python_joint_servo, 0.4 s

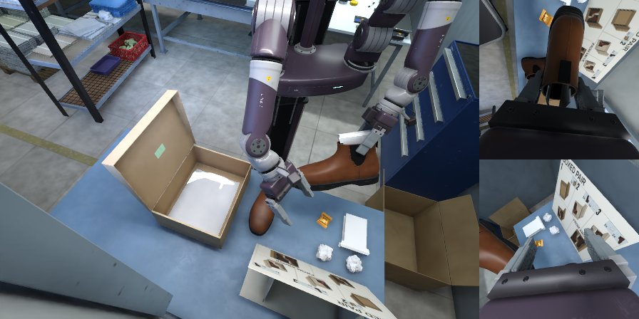R joints 19 37 24 81 -108 -42 -114, 592 -228 1143, 48 50 -72, 63 -77 -12, 94. L joints -11 22 10 127 -86 -22 -14, 428 27 1164, 29 -43 -85, 83 -34 45, 61. Torso joints 905. Base. Camera 834 -450 1727, -58 13 -80, 17 99 4
right.servo_j([0.335, 0.650, 0.426, 1.409, -1.893, -0.727, -1.991])
right.gripper.move(0.094)
left.servo_j([-0.199, 0.378, 0.168, 2.210, -1.502, -0.381, -0.252])
left.gripper.move(0.061)
torso.move(0.905)
base.move(0.000, 0.000, 0.000)

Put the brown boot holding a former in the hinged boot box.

right.servo_j([0.336, 0.649, 0.425, 1.410, -1.895, -0.730, -1.987])
left.servo_j([-0.194, 0.369, 0.175, 2.212, -1.486, -0.392, -0.269])
left.gripper.move(0.050)
